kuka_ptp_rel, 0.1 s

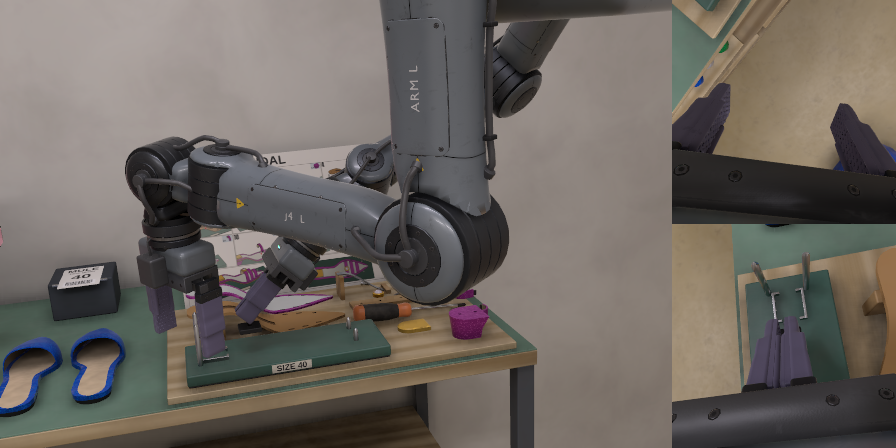R joints 38 23 -85 82 -10 -26 -126, 478 57 100, 44 55 -71, 77 -63 0, 4. L joints -7 -1 -2 109 13 -100 71, 396 240 152, 4 -5 -100, -99 13 -5, 94. Torso joints 664. Base. Camera -291 793 504, 60 -76 -25, -79 -61 -7

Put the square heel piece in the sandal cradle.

R: PTP_REL {A1 0.08, A2 -0.56, A3 0.00, A4 -0.92, A5 -0.01, A6 0.35, A7 -0.05}
R: GRIP(4.5)
